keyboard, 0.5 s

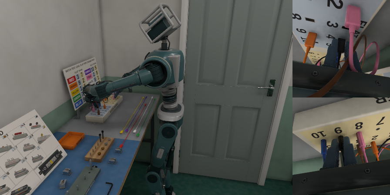R -269 643 1736, -54 83 12, -21 0 -98, 10. L -385 641 1508, 11 83 54, -98 -1 21, 15. Base. Camera 711, 0 36 93, 100 0 0

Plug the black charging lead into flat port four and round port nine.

R> r1 z15 L> z15
